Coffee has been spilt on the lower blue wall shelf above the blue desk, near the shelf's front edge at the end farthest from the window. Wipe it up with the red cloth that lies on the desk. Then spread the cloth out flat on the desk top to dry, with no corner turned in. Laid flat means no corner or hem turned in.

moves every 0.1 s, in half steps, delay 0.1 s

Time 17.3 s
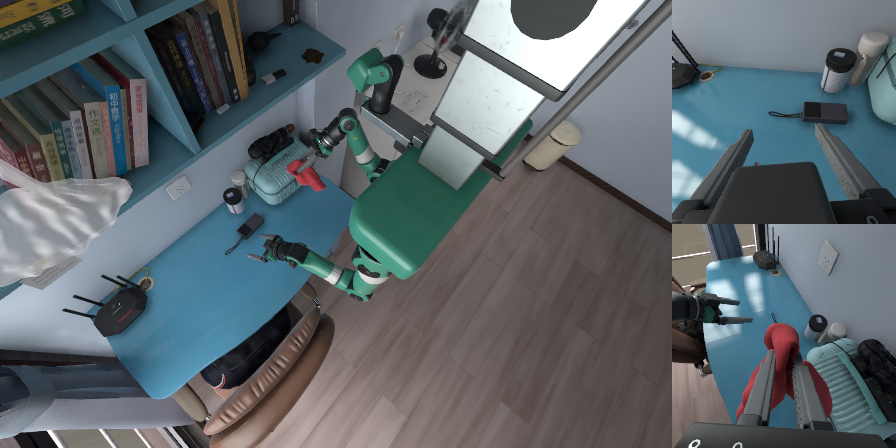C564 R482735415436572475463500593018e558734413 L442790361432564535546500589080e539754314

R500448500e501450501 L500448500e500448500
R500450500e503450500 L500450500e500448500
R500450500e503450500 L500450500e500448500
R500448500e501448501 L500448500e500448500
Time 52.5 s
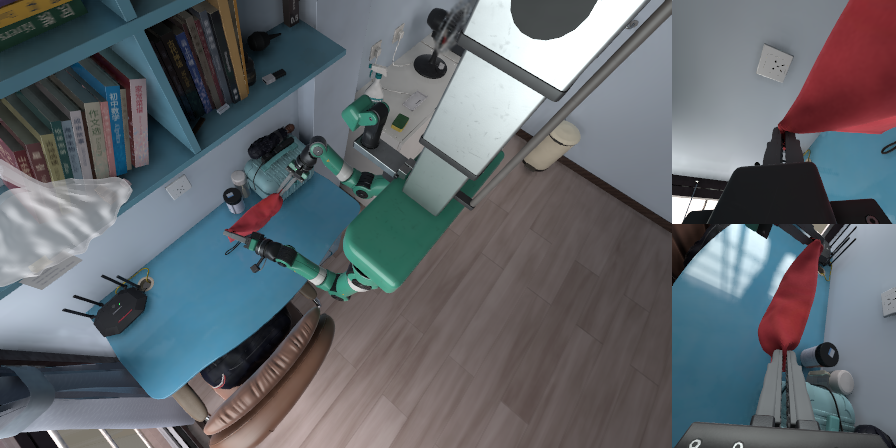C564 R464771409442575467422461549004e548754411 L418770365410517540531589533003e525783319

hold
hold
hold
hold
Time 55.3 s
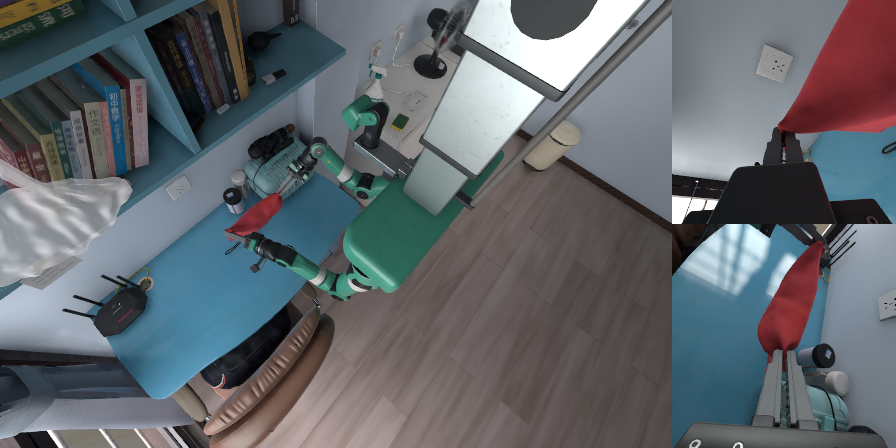C564 R463771409440574468422456545004e548755411 L418770365410517540531589533003e525783319

R496496496529480525500 L499494493
R496494493529480528500 L497494494
R497496494529480528500 L499494493497500503500
R497494494529480528500 L497496494
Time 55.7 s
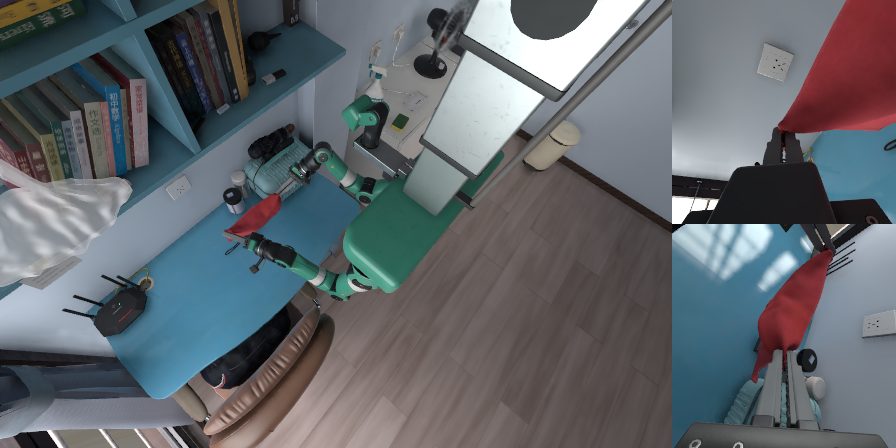C564 R463770408433569473426438527004e551759409 L418769364410518540531590531003e525783319

R496494496529480528500 L499496493496500501500
R495494494529480528500 L497494494
R496494493530480527500 L497494494496502501500
R496494493530482527500 L499494496
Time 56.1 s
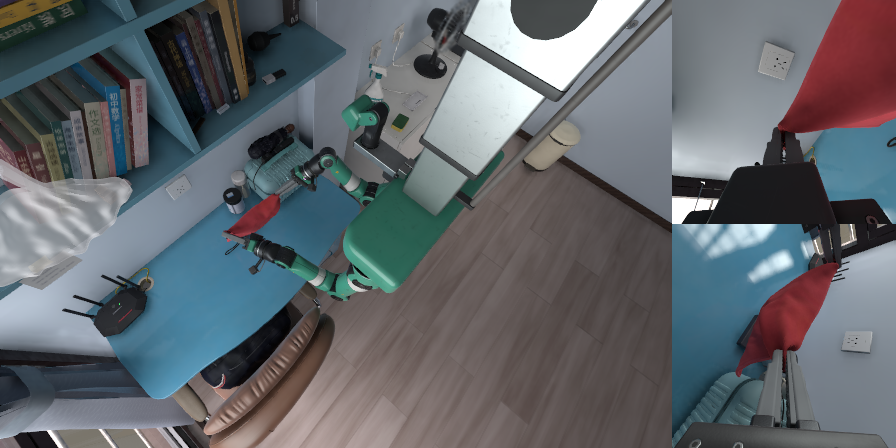C564 R462769407425562476435424507004e555764406 L417768363410518539531591529003e525783319

R497494494530482527500 L500496494497500503500
R496492493529480528500 L500496494497500503500
R497492491529480528500 L499496493
R497492491529480528500 L497494494496500501500
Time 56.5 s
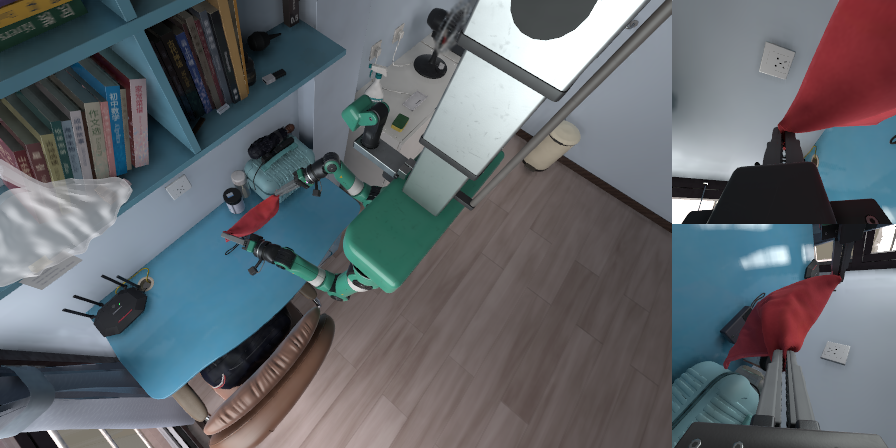C564 R462768406419553477449415486004e559768405 L417768362410517540530592527003e525783319

R499494493527480526500 L497494494
R497494494526482525500 L497496494496500501500
R497494494523484522500 L499496496
R499496496519488518500 L499498496499502501500
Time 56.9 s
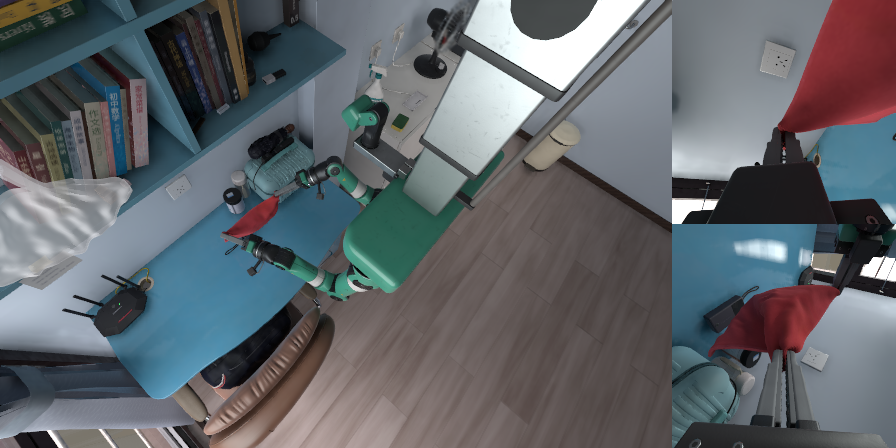C564 R461767405414544475465413467004e563771403 L417767361410518539529592526003e524783319

R500496497
hold
hold
hold
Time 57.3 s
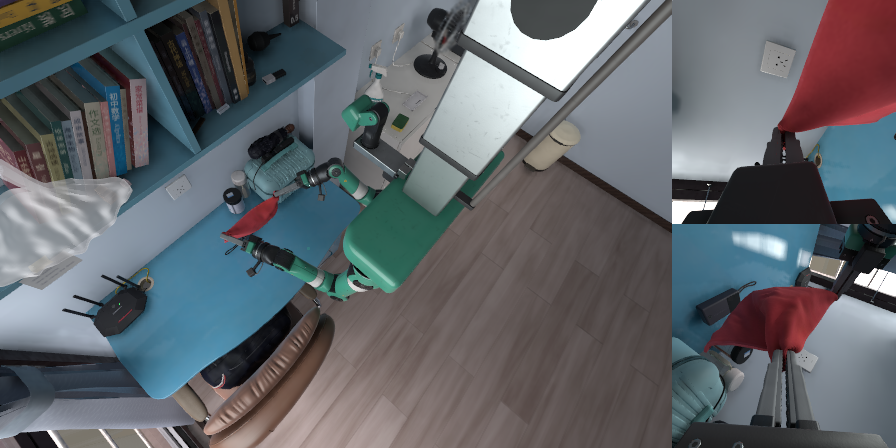C564 R461766404412541475471413460004e564772403 L417766361410517540529592525003e524783319

hold
hold
L500498500
hold
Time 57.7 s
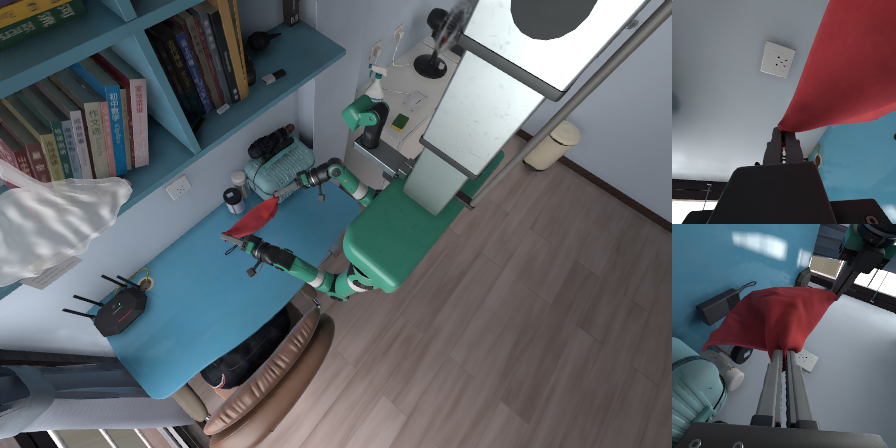C564 R461766404412541475471413460004e564772403 L417767361410518540529592525003e524783319

R499508501497502497500 L500502500
R499524501490506493500 L500510503497500500500
R499542501481510485500 L501518504496500498500
R500558503474514478500 L503524506494500497500
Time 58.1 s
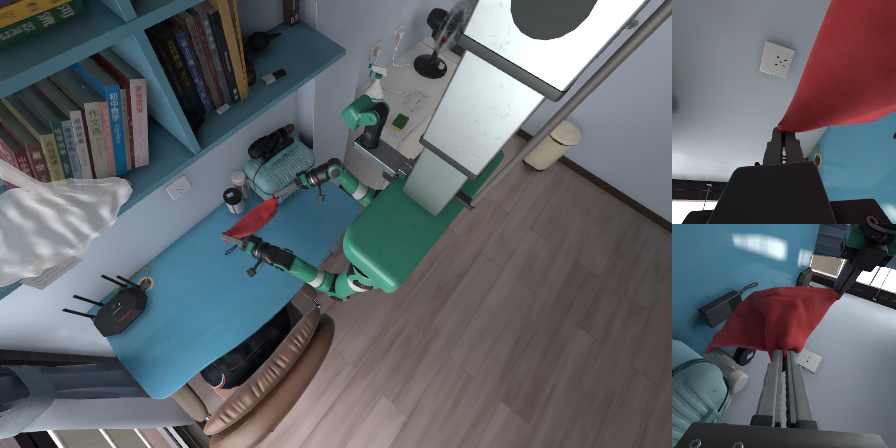C564 R461768404413542475468413463004e564772403 L417767361410518540529592524003e524783319

R500566503470518473500 L504526507496500496500
R500570503469520472500 L504528507495498494500
R500572503466520472500 L503528506493498495500
R500572503466520472500 L503528506493500495500
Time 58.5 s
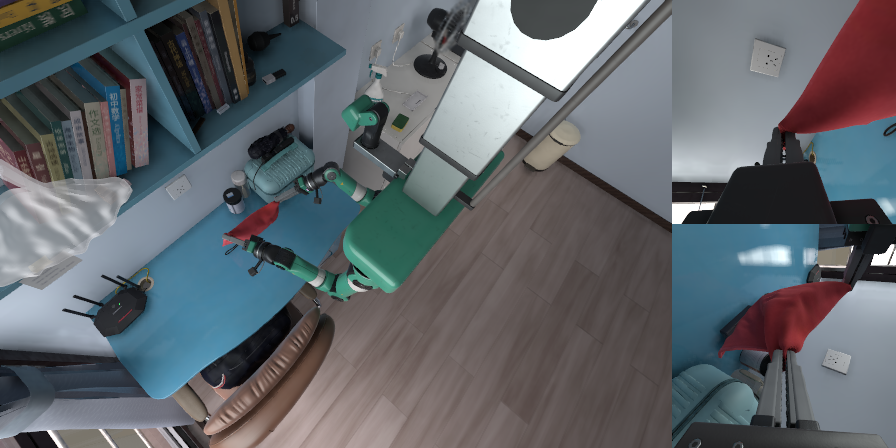C564 R461780405417551476452414483004e565772402 L417772362410521539532592522003e525783319

R501572504466520472500 L503528506494500497500
R501570504466520472500 L504528507494500497500
R501570501466520472500 L504530507494500497500
R503568500469520472500 L506532503495500494500
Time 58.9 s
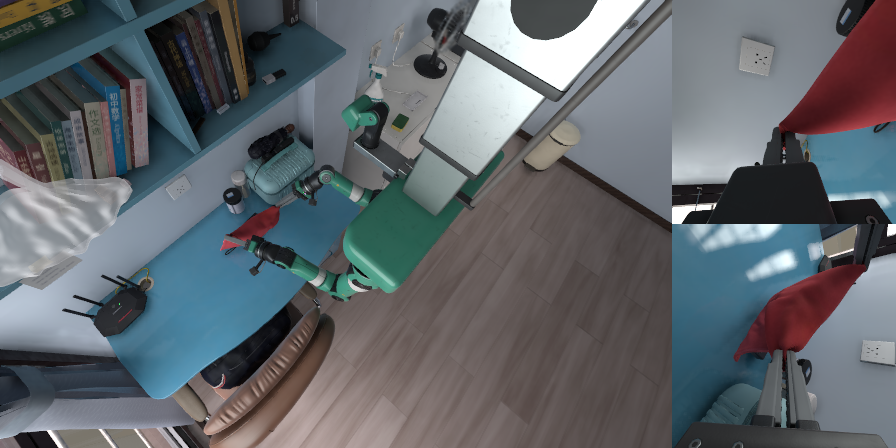C564 R461792405423559473438422507004e564771403 L418777363411525538533592519003e526783319

R510564496469520472500 L514542495492498491500
R519560491471520472500 L526558481486498488500
R529556484473520474500 L539574469484496485500
R538552479476520474500 L550584459481496482500
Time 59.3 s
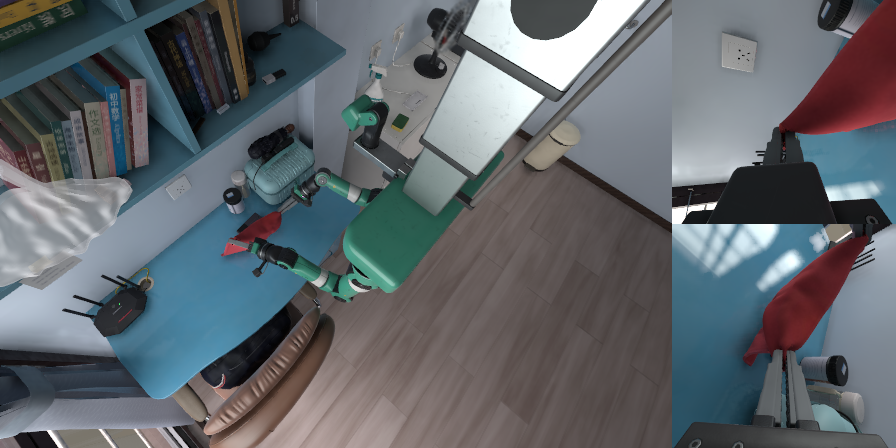C564 R463803404430565470428436528004e562770404 L421785362412531535538591514003e528784318

R541548476477518475500 L556588451481494482500
R541542473477518475500 L560588447482494481500
R538542473477516478500 L561588446487492480500
R536538472479514481500 L564586443489490480500
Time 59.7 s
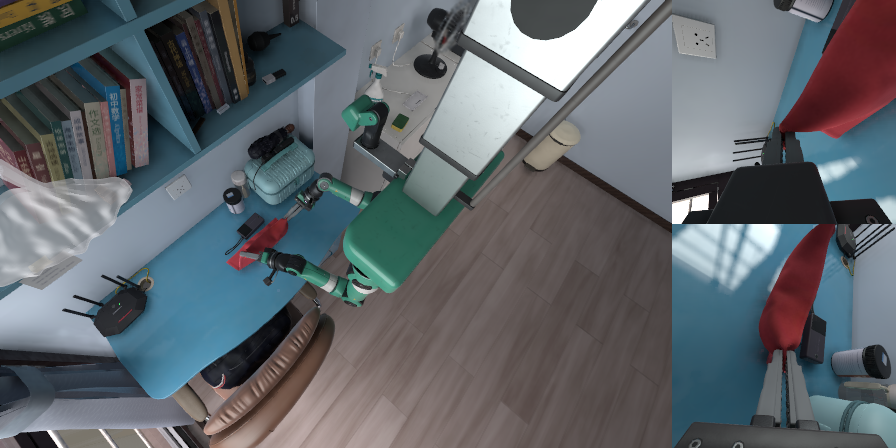C564 R469811400437571468424452544004e565772402 L430800354415544529547588506003e537784315

R534536472482512484500 L566582442494488479500
R532534470486510485500 L569580442497488479500
R531532469488508487500 L569578442499488479500
R528532471488508487500 L567576443501488480500
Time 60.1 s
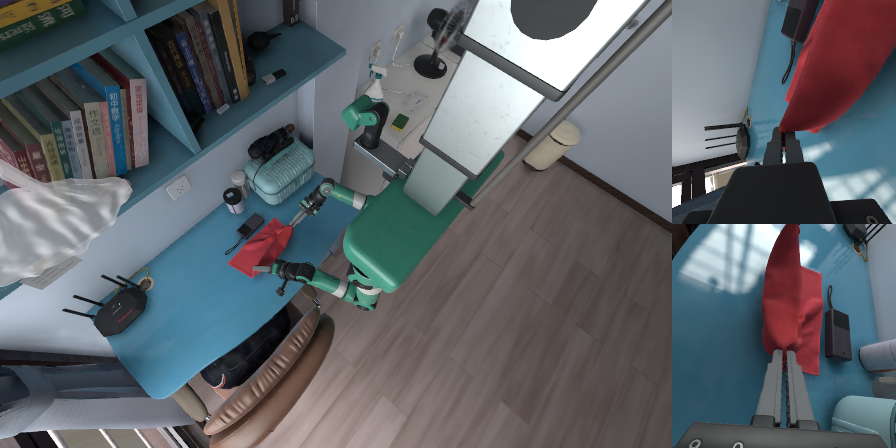C564 R475818395442573465424465554004e568775400 L442814344419555522557582507003e548783311

R525532474489508488500 L561570449499488482500
R519534479490508490500 L553566454498488483500
R513532482493506490500 L544558462498490486500
R509530486493506490500 L538552467498490489500
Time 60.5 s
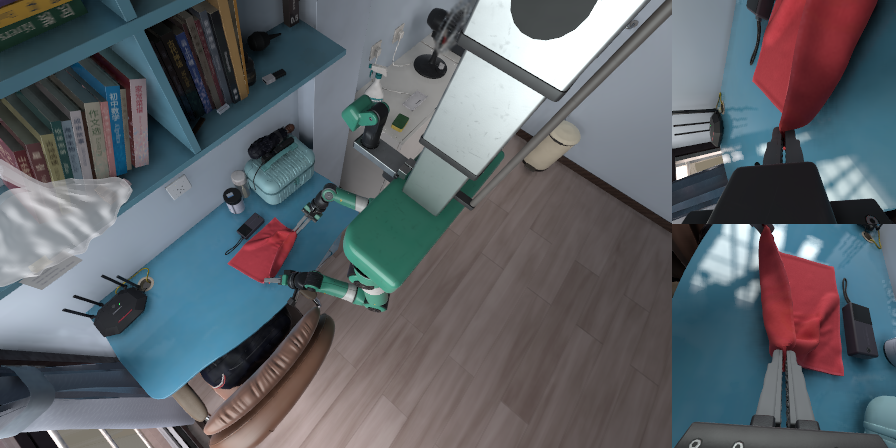C564 R479823391445575463424473559004e571776398 L452826335424563516565576511003e557781309

R506524489 L531540477499492490500
R505514493497502494500
hold
R500500500 L501502499
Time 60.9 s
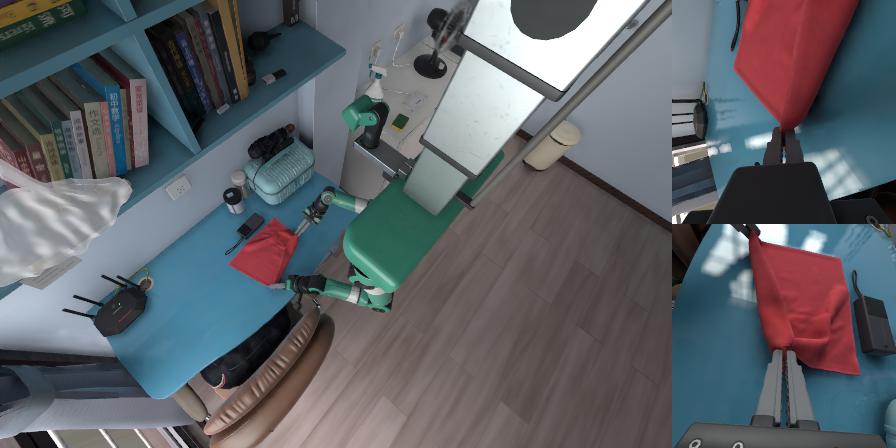C564 R480827389447576463424478561004e571776397 L457832331426567512568572513003e560780309

hold
hold
hold
R500500500500500500522
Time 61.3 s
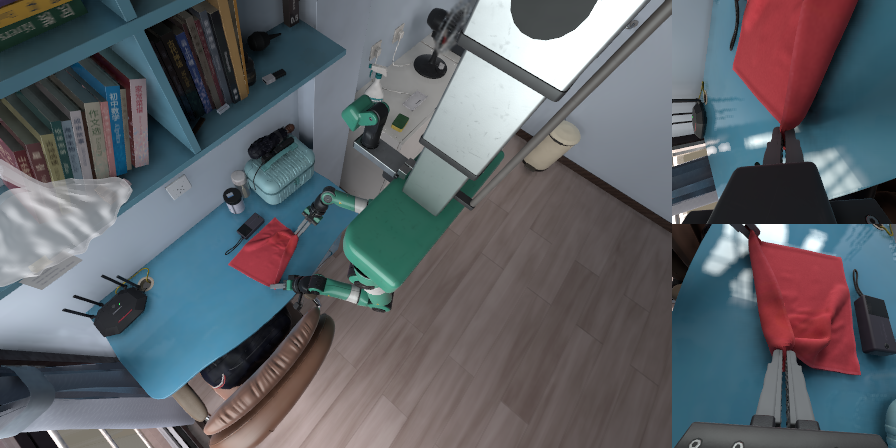C564 R480827389448577463424478561004e571776397 L457832331427567512568572513003e560780309

hold
hold
hold
hold
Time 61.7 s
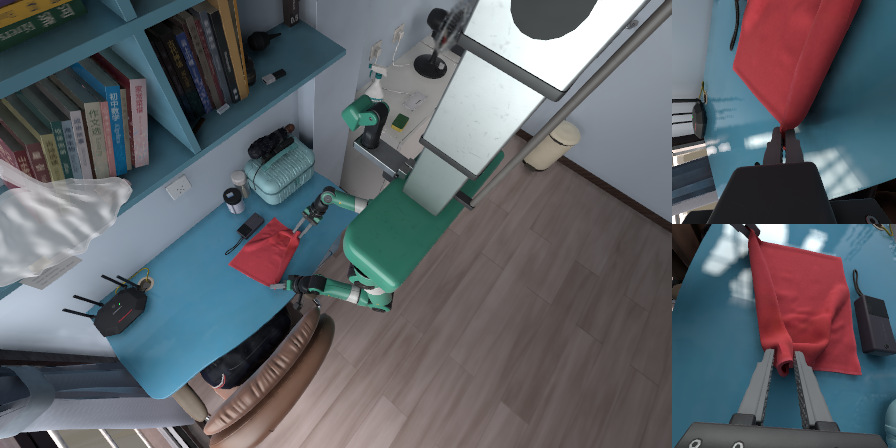C564 R480827389448577463424478561026e571776397 L457832331427567512568572513003e560780309

hold
hold
hold
hold
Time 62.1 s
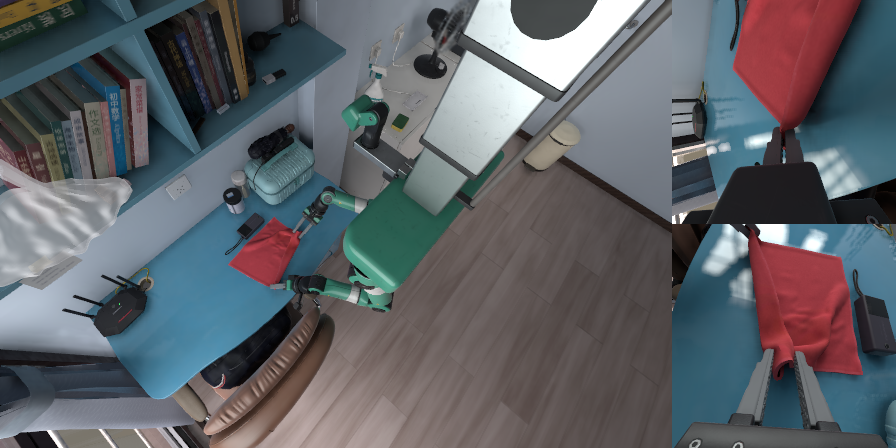C564 R480827389448577463424478561026e571776398 L457832331427567512568572513003e560780309

hold
hold
hold
hold
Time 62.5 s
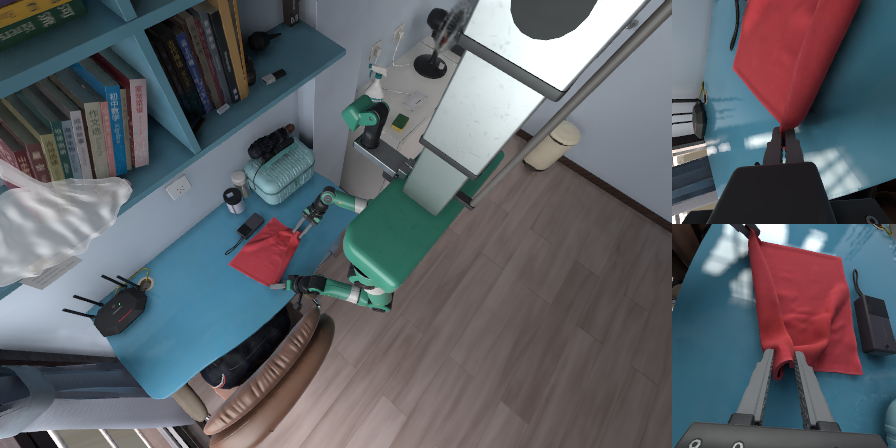C564 R480827389448577463424478561026e571776398 L457832331427567512568572513003e560780309

hold
hold
hold
hold
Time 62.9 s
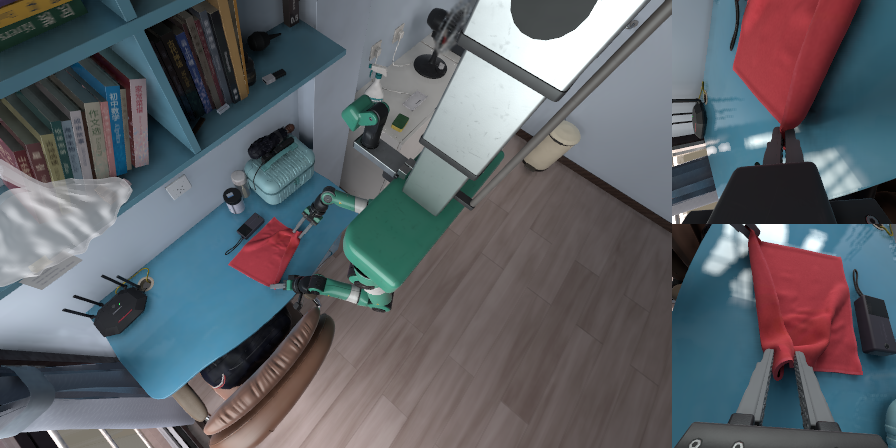C564 R480827389448577463424478561026e571776398 L457832331427567512568572513003e560780309

hold
hold
hold
hold
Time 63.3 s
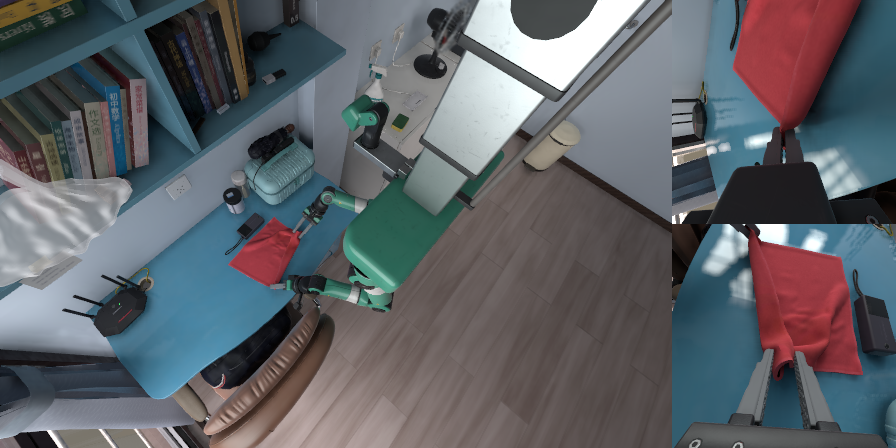C564 R480827389448577463424478561026e571776398 L457832331427567512568572513003e560780309

hold
hold
hold
hold
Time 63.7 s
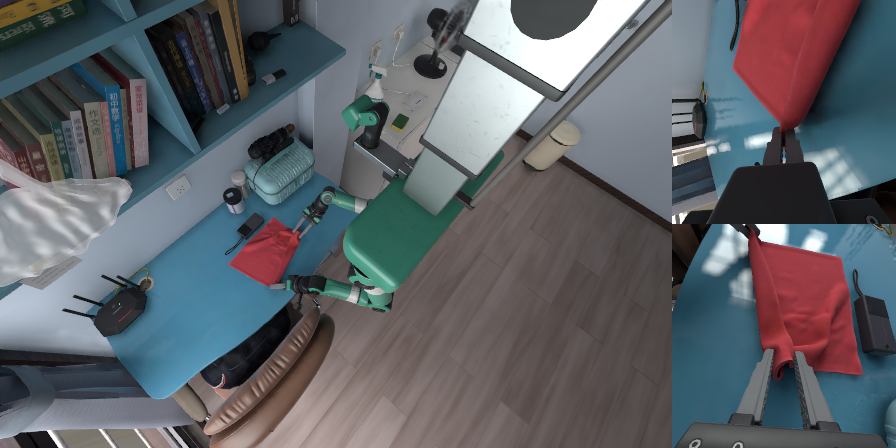C564 R480827389448577463424478561026e571776398 L457832331427567512568572513003e560780309

hold
hold
hold
hold
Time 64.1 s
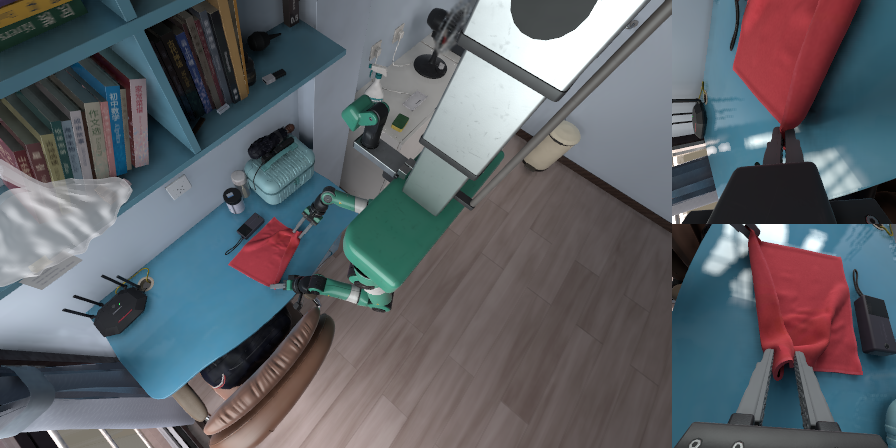C564 R480827389448577463424478561026e571776398 L457832331427567512568572513003e560780309

hold
hold
hold
hold
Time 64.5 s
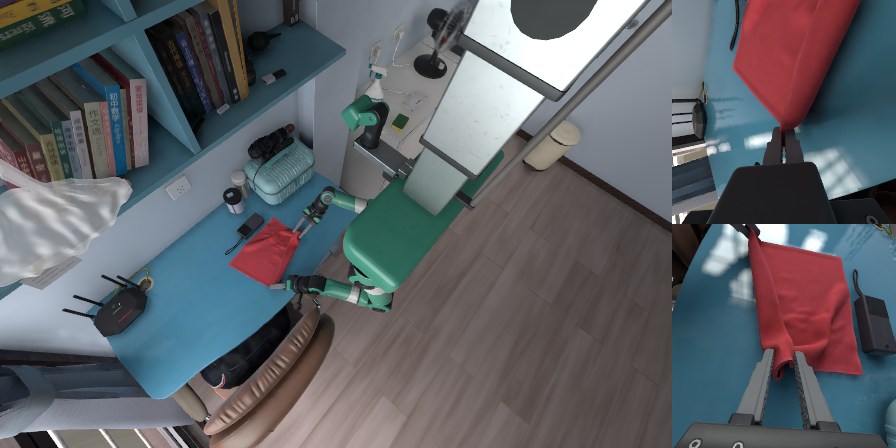C564 R480827389448577463424478561026e571776398 L457832331427567512568572513003e560780309

hold
hold
hold
hold
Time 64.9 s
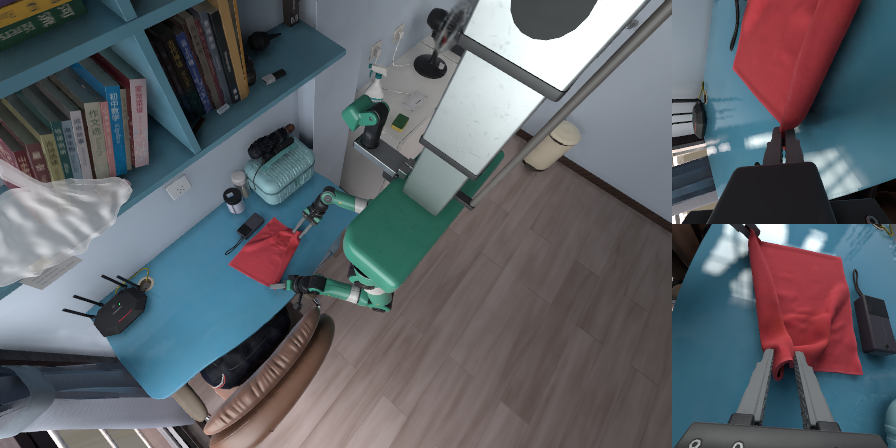C564 R480827389448577463424478561026e571776398 L457832331427567512568572513003e560780309

hold
hold
hold
hold
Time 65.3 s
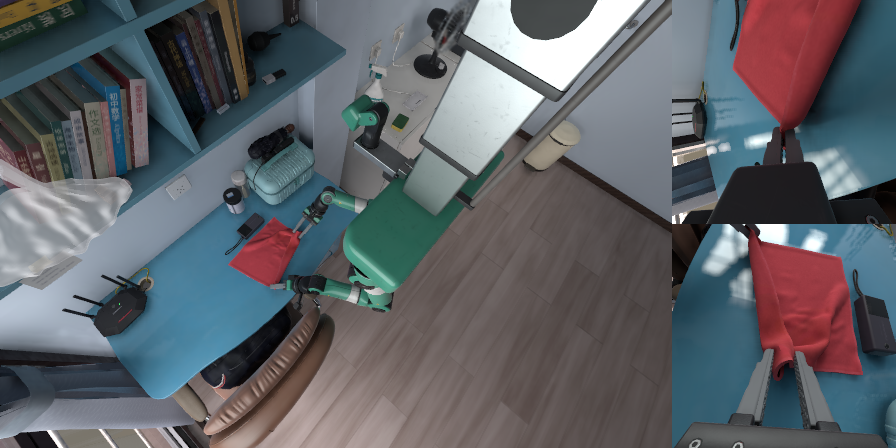C564 R480827389448577463424478561026e571776398 L457832331427567512568572513003e560780309

hold
hold
hold
hold
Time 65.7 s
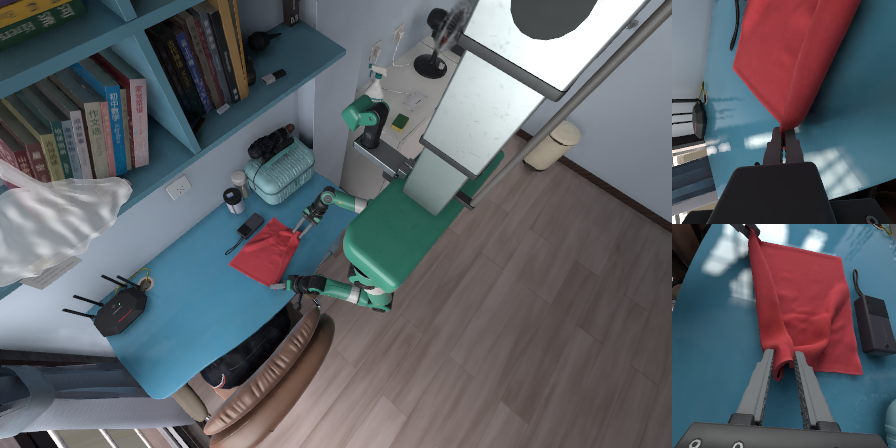C564 R480827389448577463424478561026e571776398 L457832331427567512568572513003e560780309

hold
hold
hold
hold
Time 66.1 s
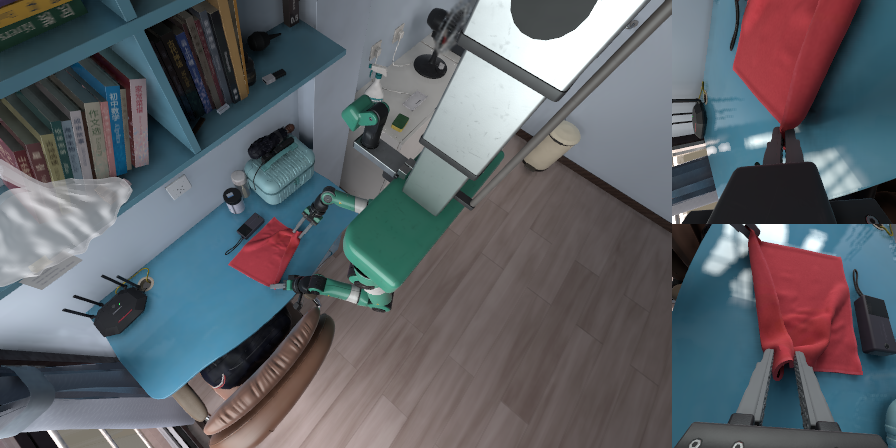C564 R480827389448577463424478561026e571776398 L457832331427567512568572513003e560780309

hold
R501500499
R515502486500502500500
R529504473499504499500
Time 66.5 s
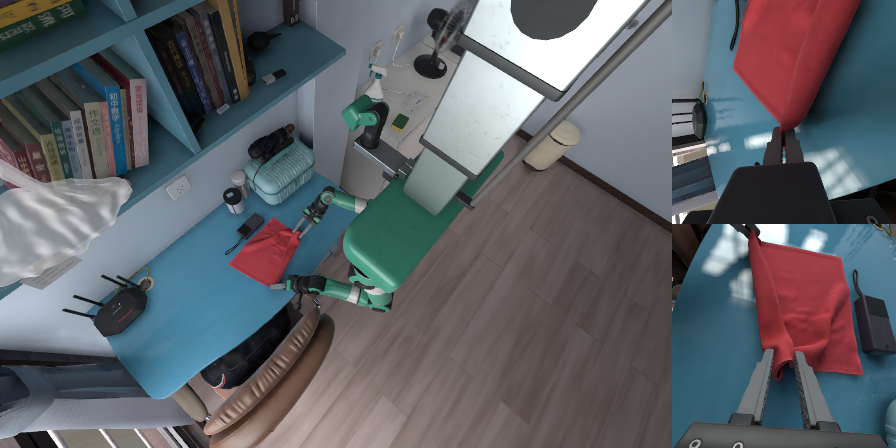C564 R480827389448577463424478561026e571776397 L457832331427567512568572513003e560780309

R547506462497506497500
R557504458496508498500
R565496461496508498500
R573486470494510497507
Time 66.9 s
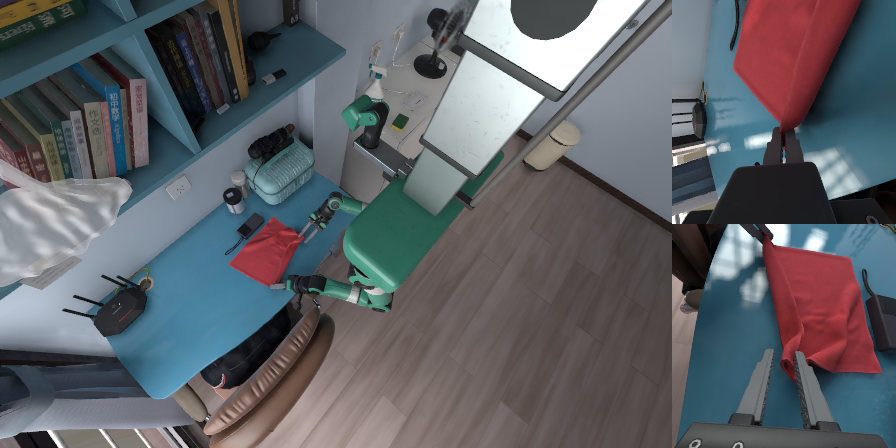C564 R488828383447577464426480565026e578780394 L457832331427567512568572513003e560780309

R578464496495510494500
R580442524493510493514
R576426550495510491500
R569422559495510491504
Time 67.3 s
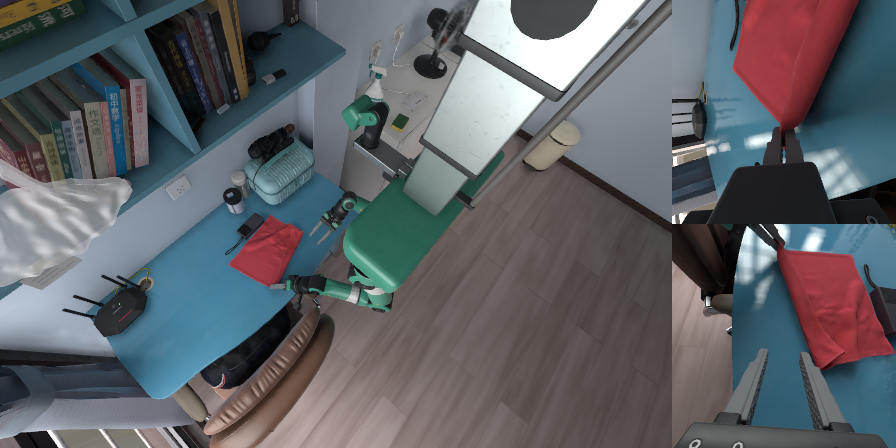C564 R502821383447577465430484570040e591783391 L457832331427567512568572513003e560780309

R557430556496508493500
R544446544497506494500
R527468526499504496500
R512484513
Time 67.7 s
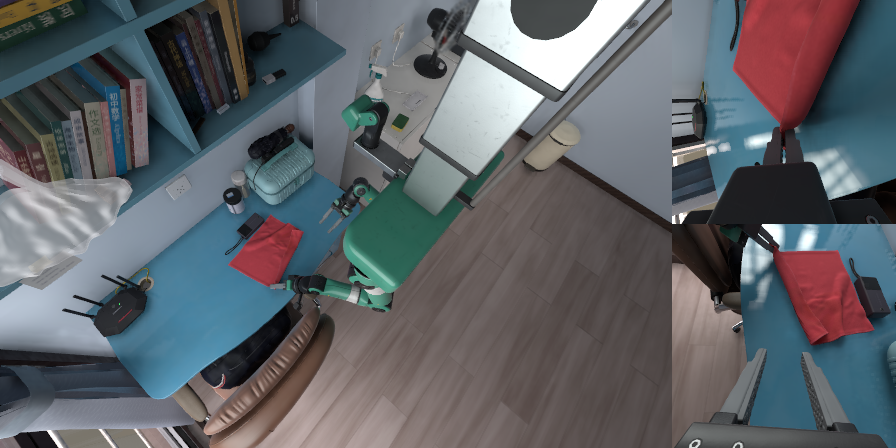C564 R511809392448578466433488573044e594784392 L457832331427567512568572513003e560780309

hold
hold
hold
hold
L500500500500500500525
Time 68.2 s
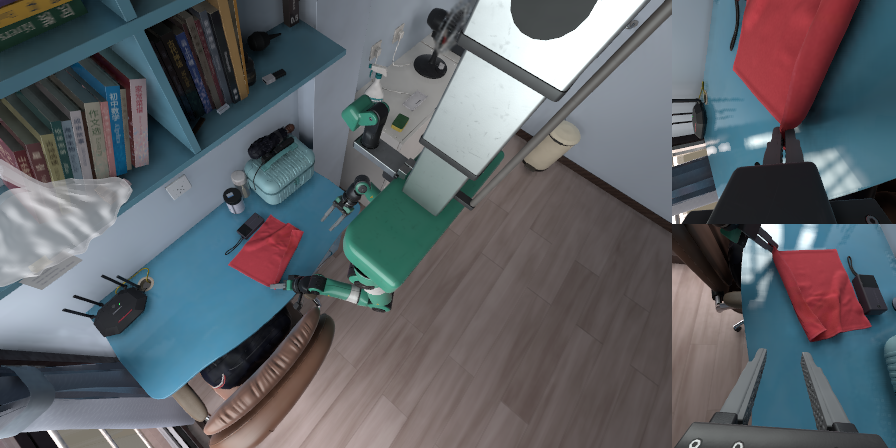C564 R512808393449579466434489574044e594783393 L457832331427567512568572513003e560780309

hold
hold
hold
hold
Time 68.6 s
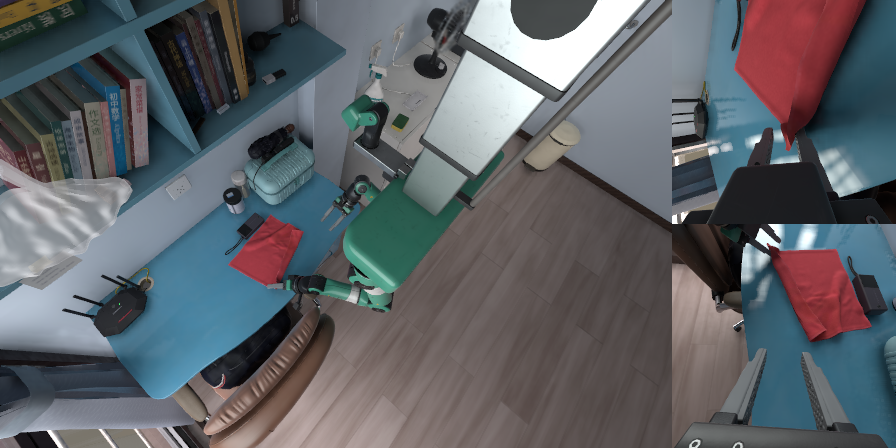C564 R512808393449579466434489574044e594783393 L456832331426566512568573513027e560780309

hold
R490504501499498499494 L506494500
R470510503499494496500 L513472499
R446516506499488496486 L511450498503498500503
R426520509497484494500 L502432496508494500500
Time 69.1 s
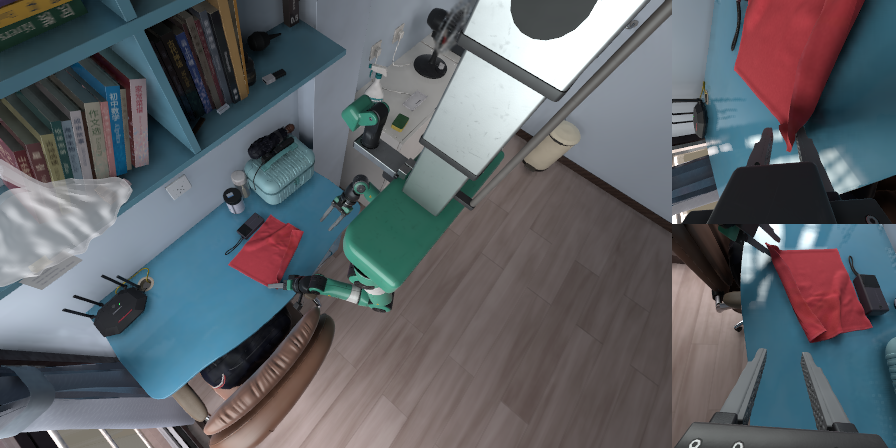C564 R511809393450579465432490573043e592783394 L458830331427567512568572513028e561780309

R419522510497482494495 L486432494517488503508
R422522510499482493500 L469442493527482505500
R427520510500482494495 L454452494532478508506
R429520509500484494500 L447458492535476508500
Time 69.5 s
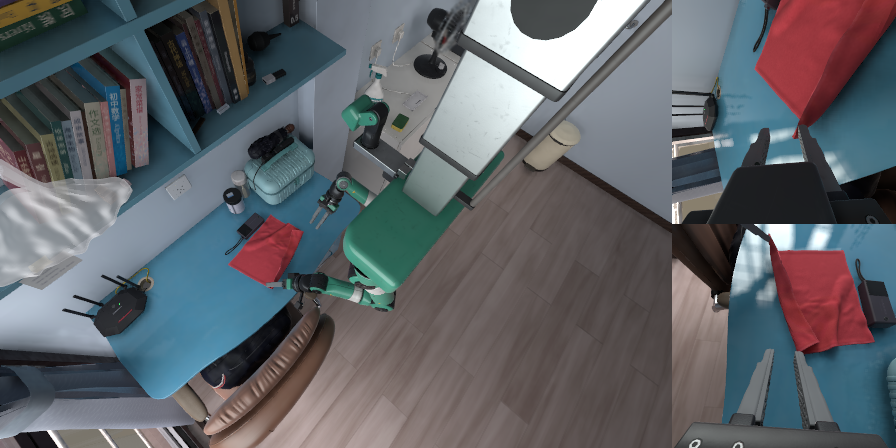C564 R498813394457580459425494566025e578779399 L456819330425565513566572523036e562779310

R429518509499484496495 L442458491535476508506
R429520509499484496500 L442458491537476507500
R430520510499486496495 L444458492537476507505
R432520509500486494500 L447460492535476508500
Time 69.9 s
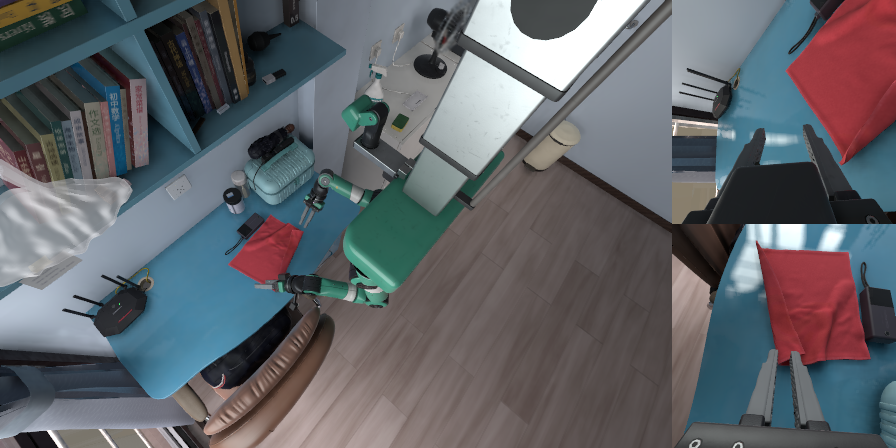C564 R485817396464581454418497558015e563771404 L447812329420558515557567547048e556781313

R439516508500488494500 L452464493531478507503
R450512505499490496500 L461470493525482507500
R467508506500492497500 L472478496517488503500
L486488497510494502500
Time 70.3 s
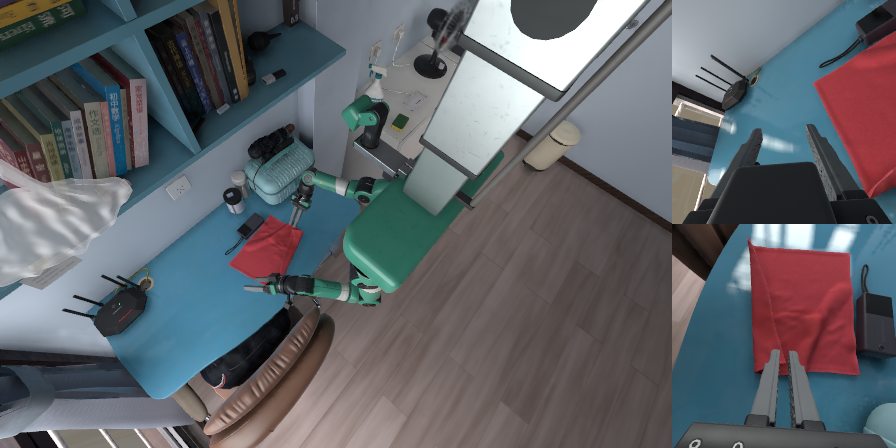C564 R474820397471582450414500551010e548756409 L438806327416552515547558566056e550783314

R496502501501498499503
hold
L500500500
R499500501501500501496
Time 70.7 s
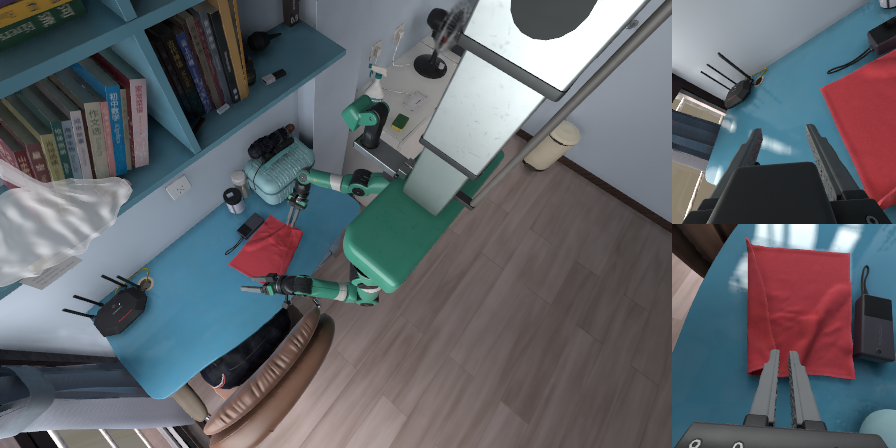C564 R472820397473582450413501549013e543748410 L436804327415550515545556570056e549783314

hold
R500502500
hold
hold
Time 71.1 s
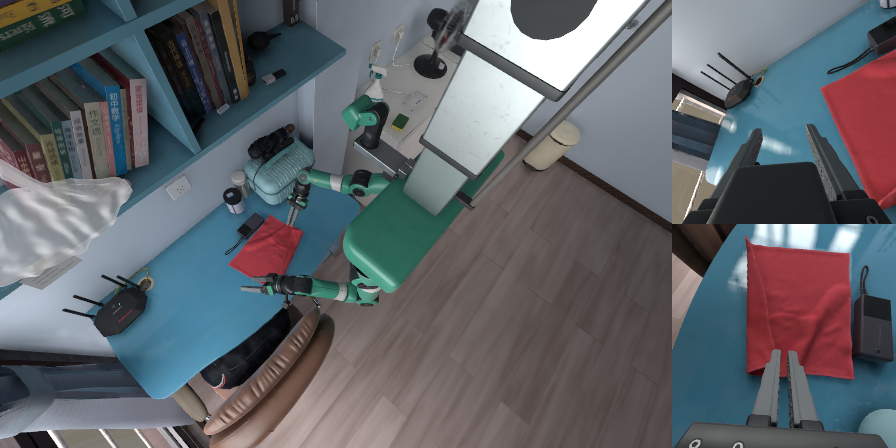C564 R472820397472582450413500549008e543749410 L436804327415550515545556570056e548783314

hold
R496508498497512500500
R490516495497522500500
R485526492499534501500
R482532489499542501500
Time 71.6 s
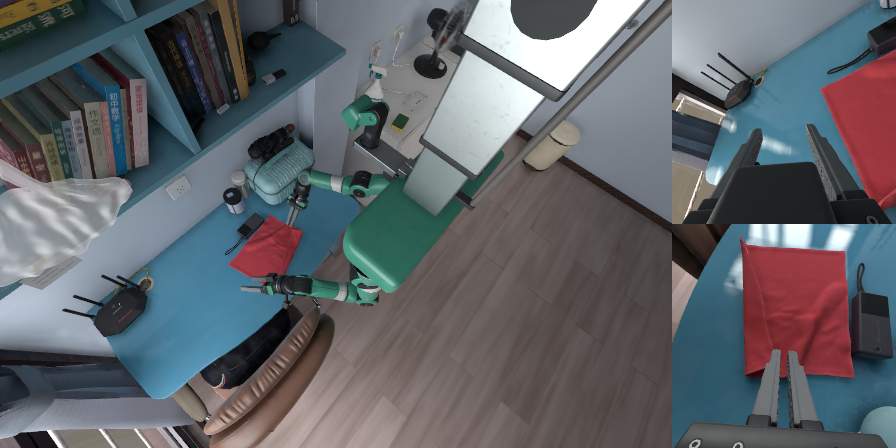C564 R472821397469582451416501554008e544751410 L436804327415550515545556570056e548783314

R482538489499544501500
R483542491497540503500
R486544491500526503500
R492544491
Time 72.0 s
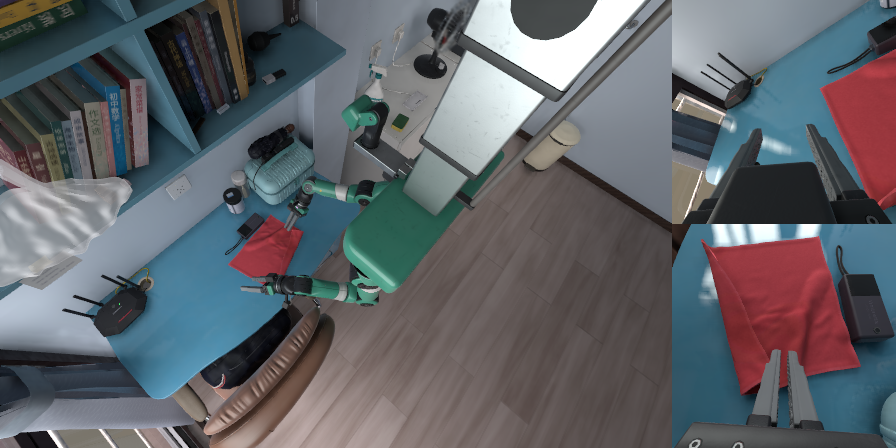C564 R469827396458581459431501573008e550760405 L436804327415550515545556570056e548783314

R496530496
R499514499500502500500
hold
hold
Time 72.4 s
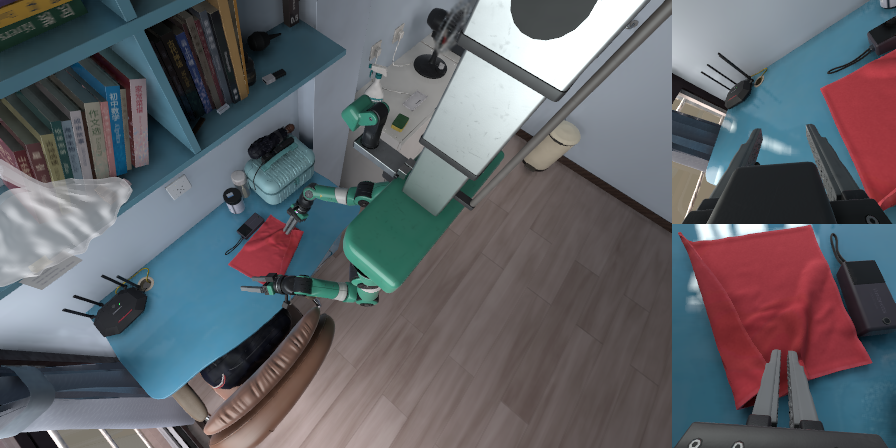C564 R467833394455581462436500576008e549759404 L436804327415550515545556570056e549783314

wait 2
R500502500
hold
R500504500
R500504500
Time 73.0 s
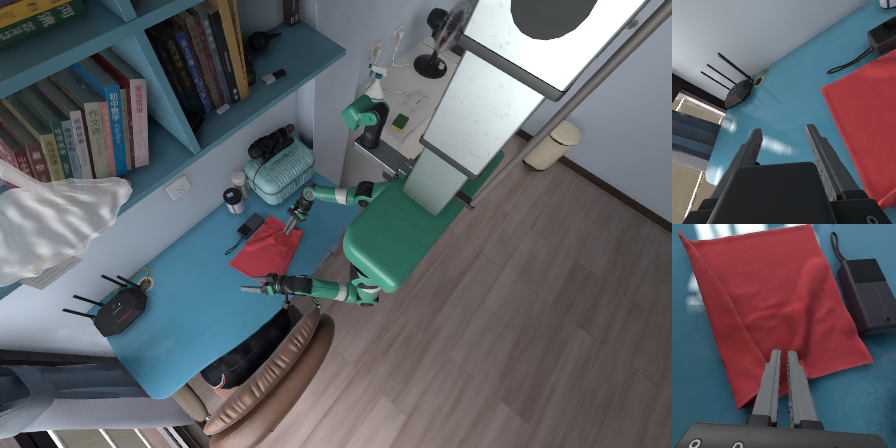C564 R468833394455581462436501577008e549759404 L436804327415550515545556570056e549783314

R500504500
R500504500
R500504497500500500509
R503504494
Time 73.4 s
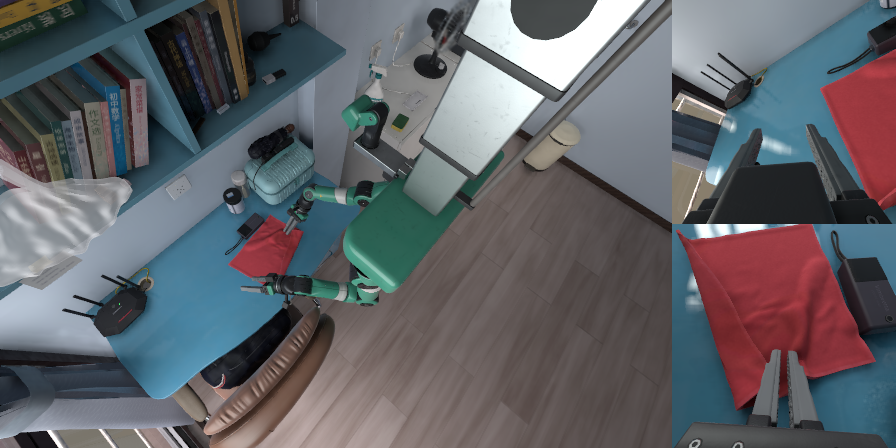C564 R468834394455581462436501577008e548758404 L436804327415550515545556570056e549783314

R506504492500500500518
R510506490
R510506490500500500509
R510506488
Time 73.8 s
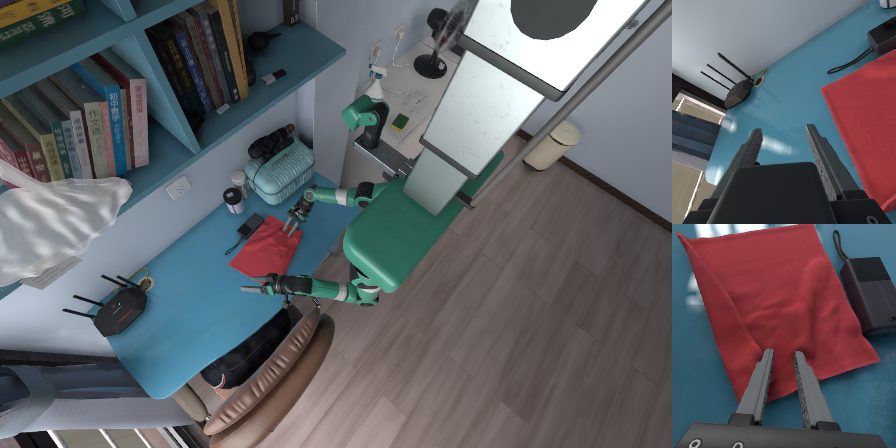C564 R468835393455581462436500577026e550760403 L436804327415550515545556570056e549783314

R510506488500500500510
R513506488
R512504489499500499509
R513504488
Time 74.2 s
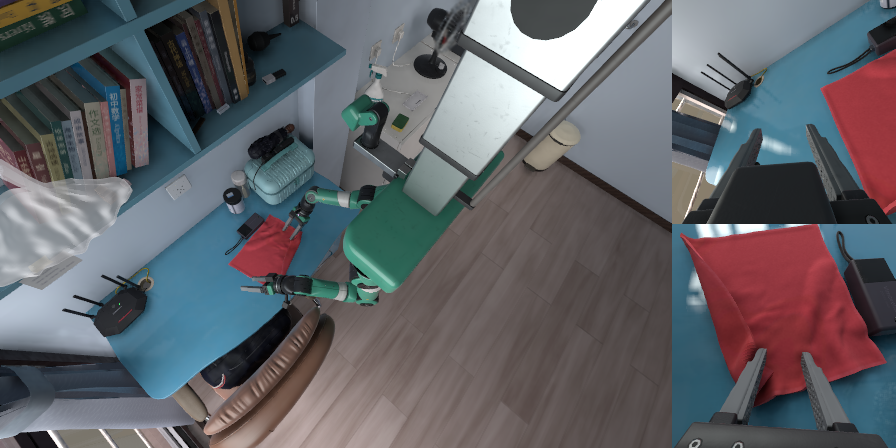C564 R469835392454581462436500577044e552763402 L436804327415550515545556570056e548783314

R512504489499500499510
R513504488
R512504489500500500509
R512504489
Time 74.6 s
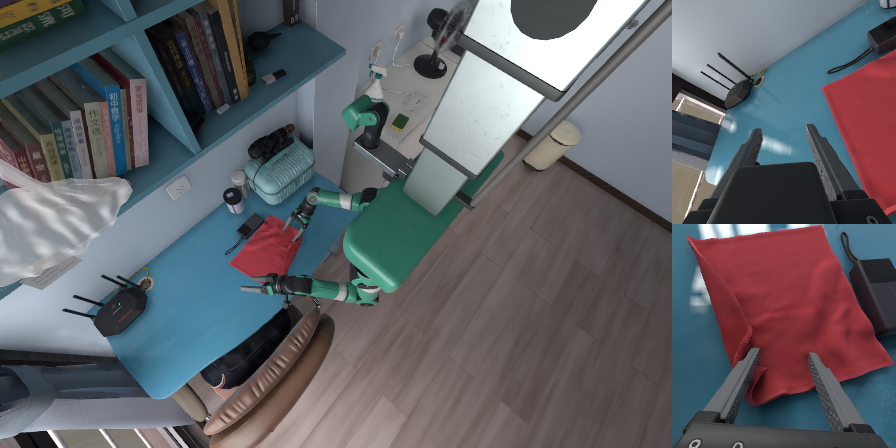C564 R471835390455580462436500577062e555765401 L436804327415550515545556570056e549783314

R510504488501500499509
R510504488
R509504489
R507504493
